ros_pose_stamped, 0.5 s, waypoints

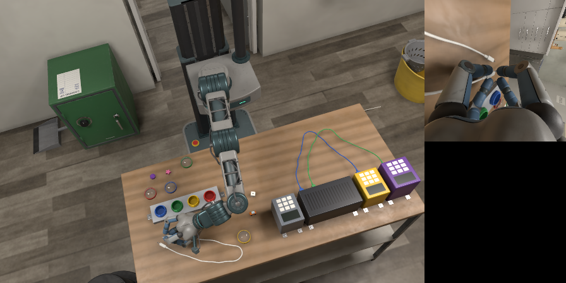R 668 -358 830, -12 -79 -60, -76 -31 57, 19, tips 0 -20 156, 18 0 155, 0 17 155, -20 0 156. Base. Camera 1169 -155 2186, -53 4 -84, 26 96 -12
pose: {position: {x: 0.6675, y: -0.3581, z: 0.8299}, orientation: {x: 0.798, y: -0.403, z: 0.139, w: 0.425}}
gripper: {position: 0.0187}
thumb: {thumb_x: 0.0000, thumb_y: -0.0203, thumb_z: 0.1560}
index: {index_x: 0.0175, index_y: 0.0000, index_z: 0.1551}
middle: {middle_x: 0.0000, middle_y: 0.0174, middle_z: 0.1550}
ring: {ring_x: -0.0196, ring_y: 0.0000, ring_z: 0.1559}
base: {forward: 0.0000, left: 0.0000, turn_left: 0.000}

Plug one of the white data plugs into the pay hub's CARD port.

pose: {position: {x: 0.6722, y: -0.3582, z: 0.8671}, orientation: {x: 0.805, y: -0.375, z: 0.154, w: 0.433}}
thumb: {thumb_x: 0.0000, thumb_y: -0.0198, thumb_z: 0.1558}
index: {index_x: 0.0180, index_y: 0.0000, index_z: 0.1551}
middle: {middle_x: 0.0000, middle_y: 0.0178, middle_z: 0.1551}
ring: {ring_x: -0.0178, ring_y: 0.0000, ring_z: 0.1558}
